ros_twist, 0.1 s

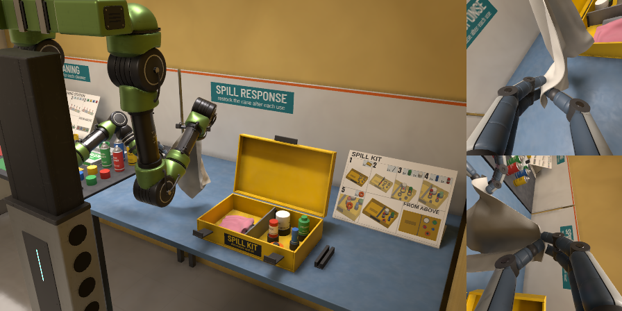R 528 -50 1214, 65 71 -27, 28 10 95, 0, tips 0 -6 145, 12 3 146, -12 3 147. L 487 90 1081, 71 -49 -50, -69 -41 -59, 0, tips 0 3 145, 12 -5 147, -12 -6 147. Base. Camera -726 -1048 1736, 78 50 -38, 54 -84 -1

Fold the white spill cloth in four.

right_twist: {linear: {x: -0.065, y: -0.021, z: -0.053}, angular: {x: -0.04, y: 0.16, z: -0.33}}
right_gripper: {position: 0.000}
right_thumb: {thumb_x: 0.000, thumb_y: 0.000, thumb_z: 0.000}
right_index: {index_x: 0.000, index_y: 0.000, index_z: 0.000}
right_middle: {middle_x: 0.000, middle_y: 0.000, middle_z: 0.000}
left_twist: {linear: {x: -0.025, y: 0.059, z: 0.047}, angular: {x: 0.56, y: -0.16, z: 0.20}}
left_gripper: {position: 0.000}
left_thumb: {thumb_x: 0.000, thumb_y: 0.000, thumb_z: 0.000}
left_index: {index_x: 0.000, index_y: 0.000, index_z: 0.000}
left_middle: {middle_x: 0.000, middle_y: 0.000, middle_z: 0.000}
cmd_vel: {linear: {x: 0.000, y: 0.000}, angular: {z: 0.00}}
